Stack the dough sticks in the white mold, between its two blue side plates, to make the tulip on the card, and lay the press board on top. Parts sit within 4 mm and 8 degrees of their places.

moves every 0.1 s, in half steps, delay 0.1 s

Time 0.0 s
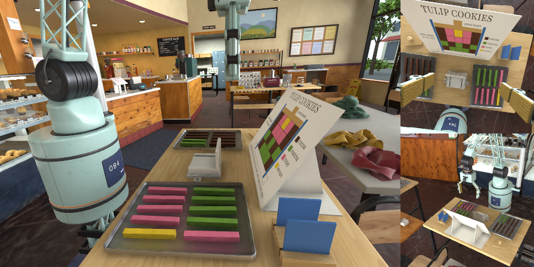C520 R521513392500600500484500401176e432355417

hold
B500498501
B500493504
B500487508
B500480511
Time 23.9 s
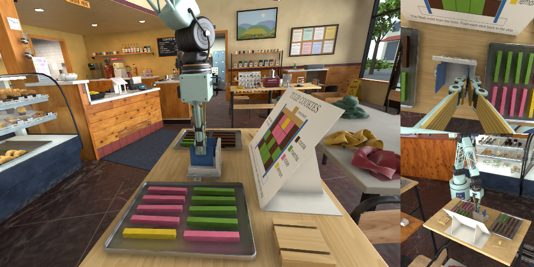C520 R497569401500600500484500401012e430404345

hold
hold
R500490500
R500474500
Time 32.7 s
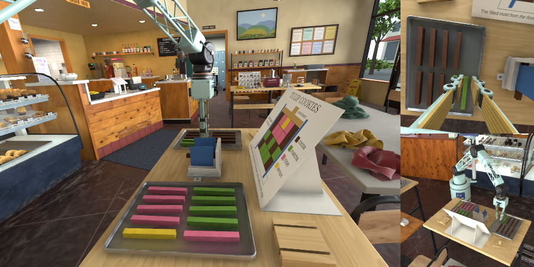C520 R502578464498600498482498402025e437435383

R533516541
R516510523
hold
hold
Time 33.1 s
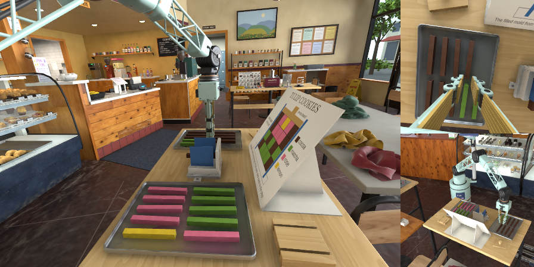C520 R508580472499600499482499402025e442446389

hold
R502514499
R502528499
R500532500
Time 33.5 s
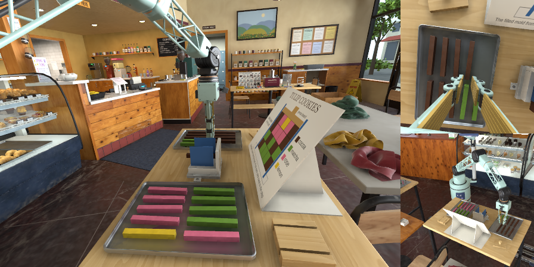C520 R508582471500600500482500402025e442445388

R500522500
R500512500
R500508500
hold
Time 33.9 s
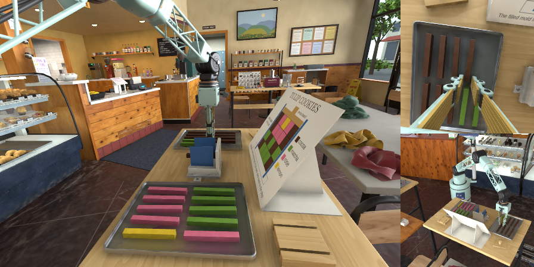C520 R508587471500600500482500402025e443447390

hold
R500498500500502500486
hold
hold
hold
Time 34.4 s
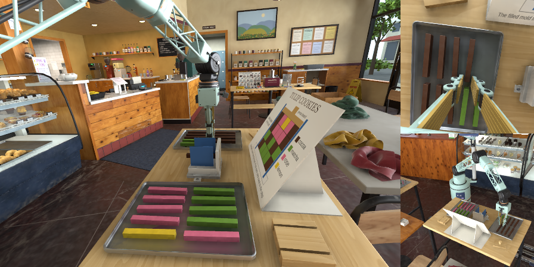C520 R508587471500600500481500402023e443448390

hold
hold
hold
R500488500
R500474500
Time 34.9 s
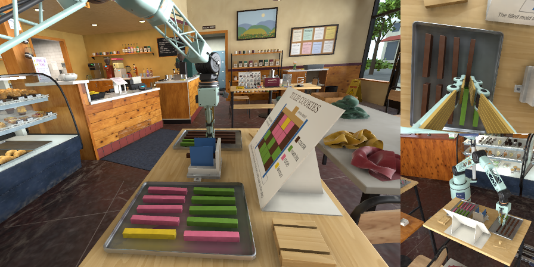C520 R508587471500600500481500402012e443448390

R500462500
R501462502
R501476502
R500490500
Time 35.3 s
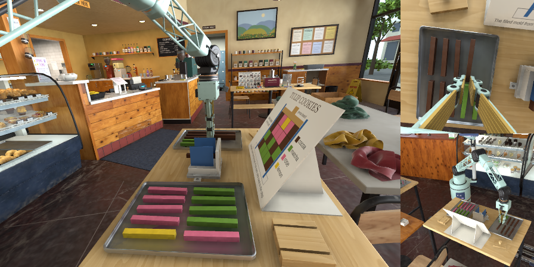C520 R508580472500600500481500402012e441445388

hold
hold
R483486471500498500500
R463470443
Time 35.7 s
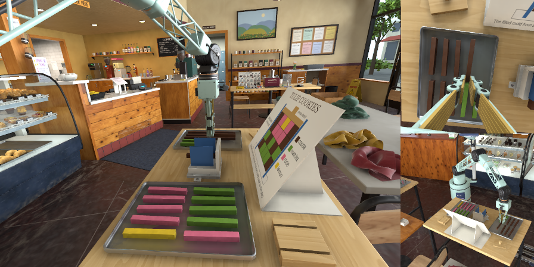C520 R508579471500600500481500402012e441444388

R449452423
R448454417500498500500
R445454412
R445450412497498502500
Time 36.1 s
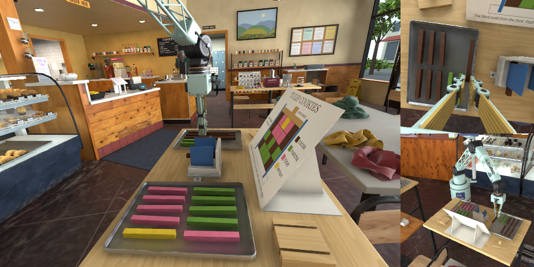C520 R497570454501600502483502402012e434427377

R446452413
R445454412495498503500
R449460407
R453470402
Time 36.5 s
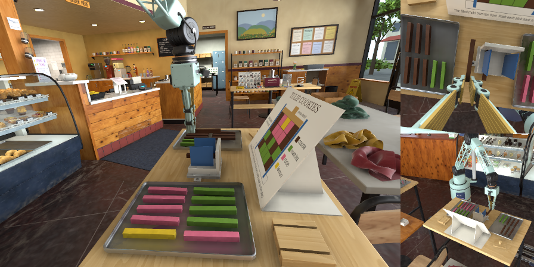C520 R486560435502600502484502401012e423409362

R460484398
R466498399
R477518418
R486540445
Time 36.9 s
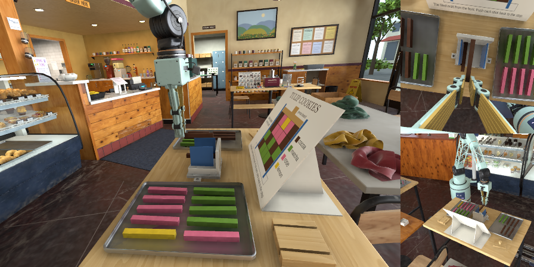C520 R478558414501600502484502401012e416398347

R494562474
R498572492
R500564500
R502550499
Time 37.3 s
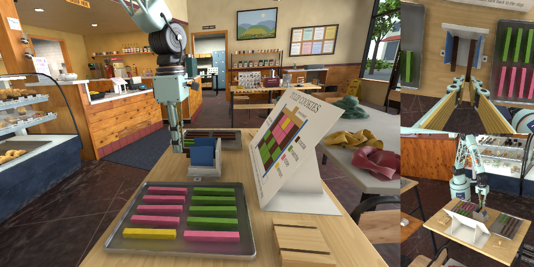C520 R476569409500600501484501401012e419400348

R504536495
R508530490
R512522488
R513514490
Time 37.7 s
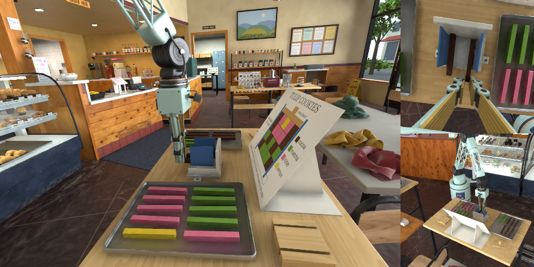C520 R478579408500600500484500401012e424405352

R510508494
R507506496
R503504498
hold
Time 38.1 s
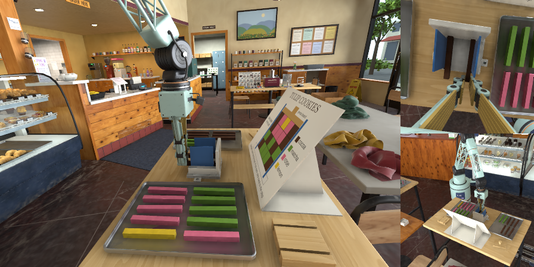C520 R480580406500600500484500401012e426406352

hold
R502504499500500500509
hold
hold
hold
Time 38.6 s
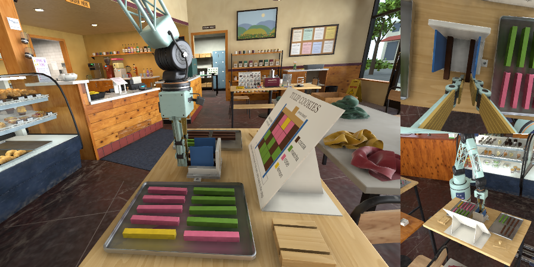C520 R480581406500600500484500401022e426406352

R496500500
R480496502
R463494501500498500504
R464492475
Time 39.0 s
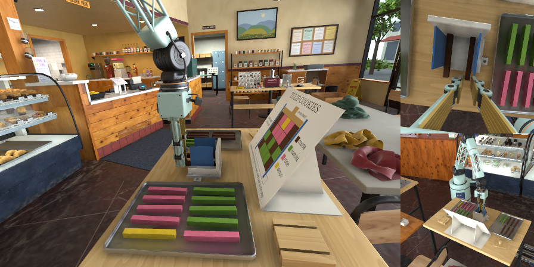C520 R477580406500600500484500401024e425405352

R475492443
R488490417
R500490409
R536492423499498503500
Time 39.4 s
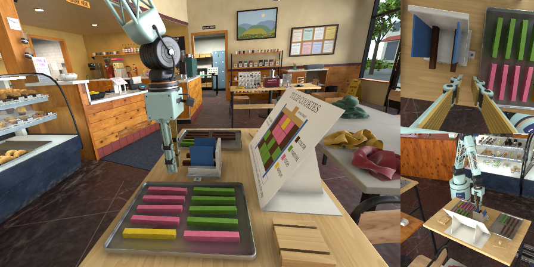C520 R473579393501600501485501401026e421400346

R567494441498498501500
R576504448
R563510449
R543514456
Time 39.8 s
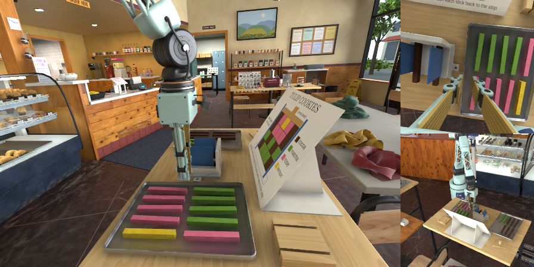C520 R485578380500600501486501401026e428399337

R523512465
R509508480
hold
hold
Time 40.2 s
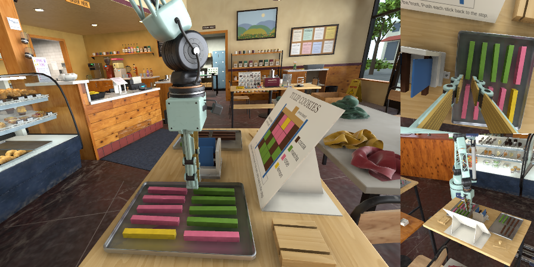C520 R490580374500600501486501401026e433401334

hold
R500514500
R500526500
R500530500
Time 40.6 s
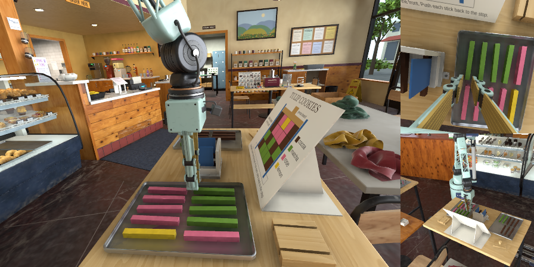C520 R490582374500600500486500401026e433401335

R500522500
R500514500
R500506500
R500500500
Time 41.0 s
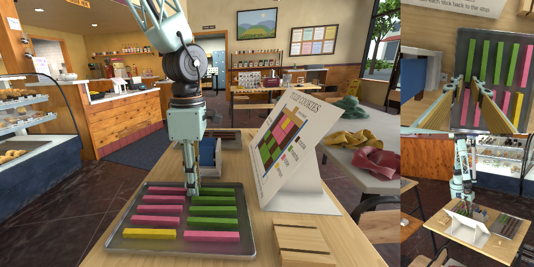C520 R490587374500600500486500401025e436404337

R500500500500498500485
hold
R500500500500500500500
hold
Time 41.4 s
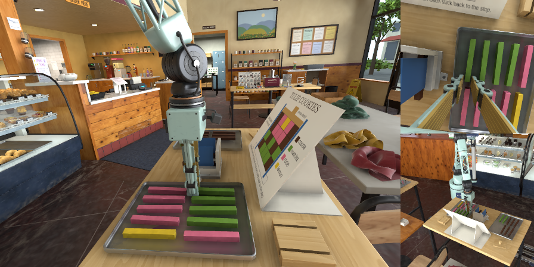C520 R490587374500600500487500401018e436404337

hold
hold
R500498500
R500486500
R500474500
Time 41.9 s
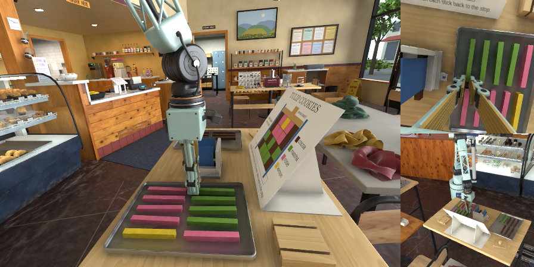C520 R490587374500600500487500401012e436404337

R500464500
R500464500
R500476500
R500492500
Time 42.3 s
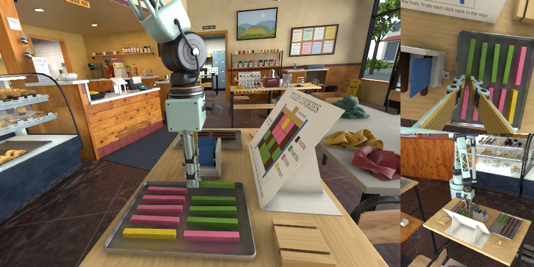C520 R490580374500600500487500401012e432400334

hold
hold
R487480522
R476460545
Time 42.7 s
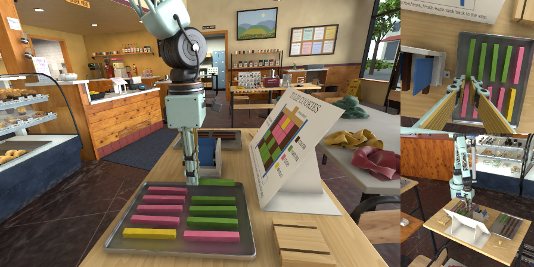C520 R490579374500600500487500401012e431400334

R464444561500502500500
R466442567
R461438572
R462440574501502502500
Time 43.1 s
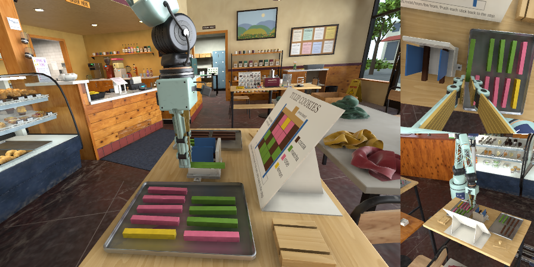C520 R484570384501600500485500401012e422396336

R471452580
R480466591
R492484596
R499502589501500502500
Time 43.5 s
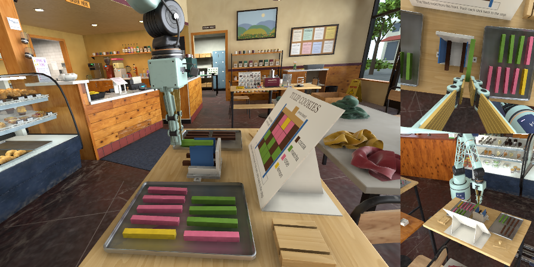C520 R477557403501600500484500401012e414394340

R504530565
R503552536
R503566512
R501568502
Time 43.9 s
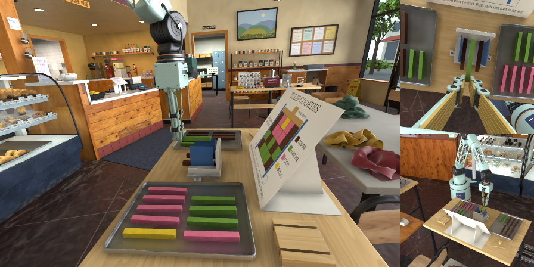C520 R476562417500600498484498401012e417401351

R502558499
R502546499
R501532502
R499528503
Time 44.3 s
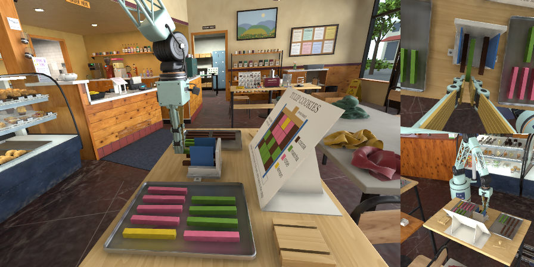C520 R477575418500600499484499401012e422406356

R500522504
R501516506
R500510504
R500506500
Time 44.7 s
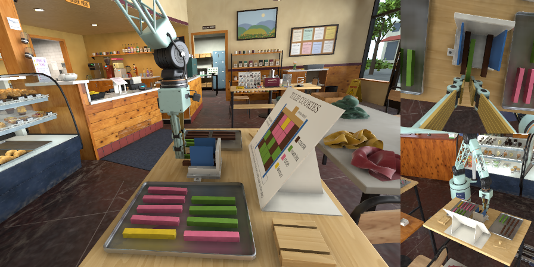C520 R477580419500600500484500401012e424408359

hold
R500502500500500500509
R500502500
hold
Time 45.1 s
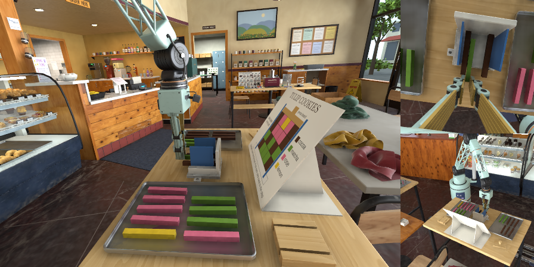C520 R477580419500600500484500401012e424408359

hold
R496500500
R479500503
R463498508
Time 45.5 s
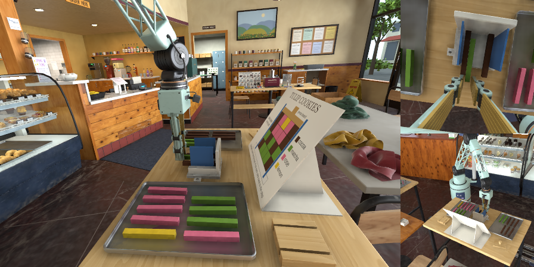C520 R476581419500600500484500401021e424408359

R474498518
R496498525
R521500515
R535500500
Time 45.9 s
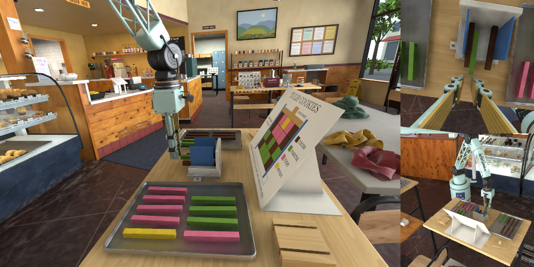C520 R472580422501600500484500401021e421408361

R533500492
R520500495
R508500498
hold
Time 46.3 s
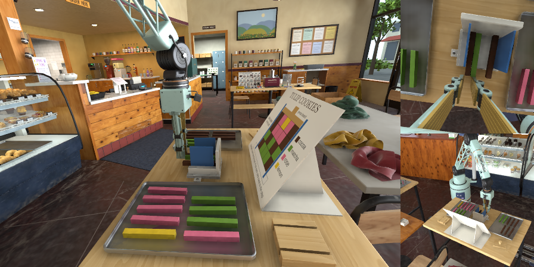C520 R478580422500600500484500401021e425410361

hold
hold
R494498501
R488496507500500500504
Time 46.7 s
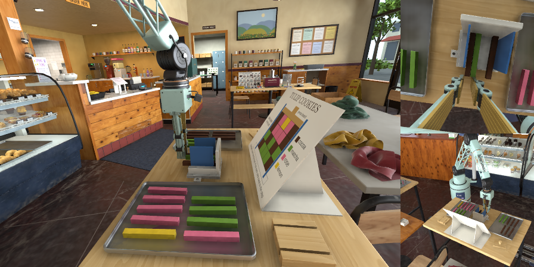C520 R478580422500600500484500401021e425410361

R487494536
R491494566
R491496591
R490494601
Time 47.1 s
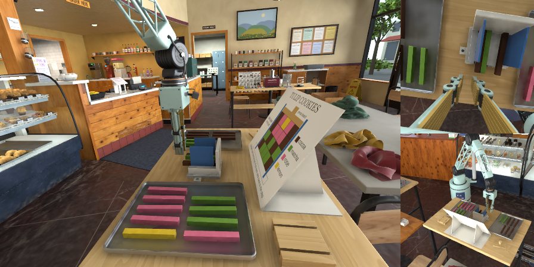C520 R475579431500600499484499401025e423411364

R489494607
R490494604
R490502597
R491510587504498500500
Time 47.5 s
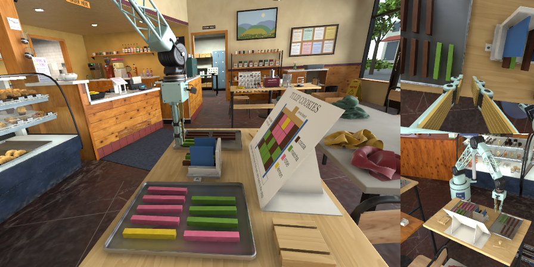C520 R473577454500600498484498401025e421419376

R496514568
R497512546
R498508524
hold
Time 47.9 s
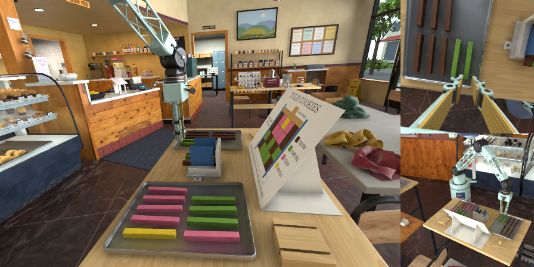C520 R471580467500600499485499401025e421427385

hold
hold
R500514500
R500528500
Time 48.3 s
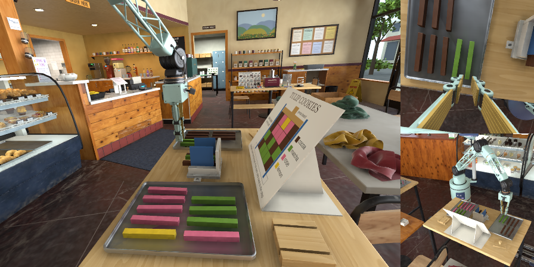C520 R471580467500600500485500401025e421427386

R500532500
R500522500
R500512500
hold
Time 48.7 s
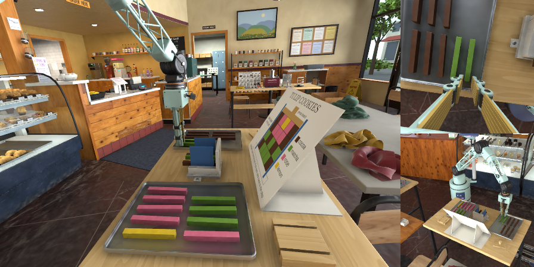C520 R471586467500600500485500401025e422429387

hold
R500500500500500500485
hold
hold
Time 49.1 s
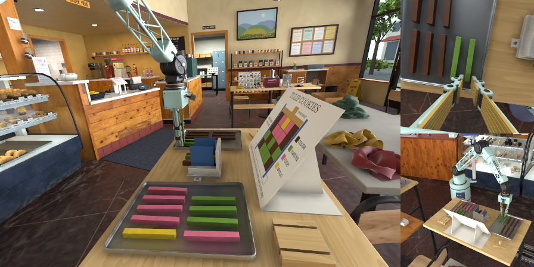C520 R471587467500600500485500401018e422430388

hold
R500498500
R500486500
R500474500
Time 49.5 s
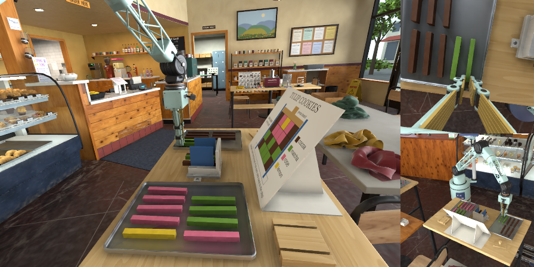C520 R471586467500600500485500401012e422430388

R500462500
R501462502
R500476500
R500494500
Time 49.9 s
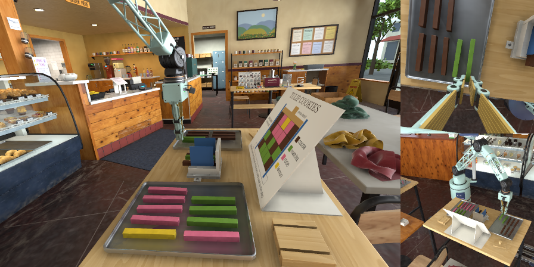C520 R471579467500600500485500401012e421426385

hold
hold
R505482469
R510464438
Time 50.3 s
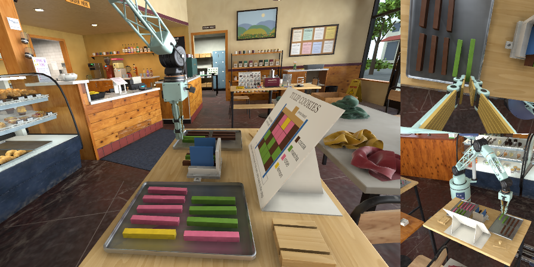C520 R471578467500600500485500401012e421426385

R513444416
R512444411
R513442404
R513444404
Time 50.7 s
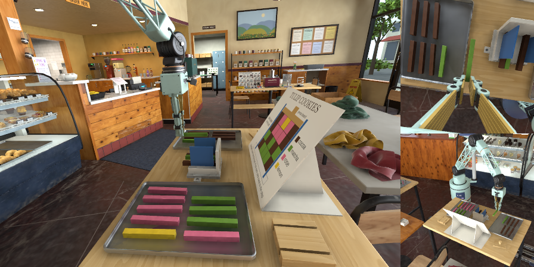C520 R474567449500600502485502401012e419414372

R510450403496502500500
R508458400
R500474395
R495494398
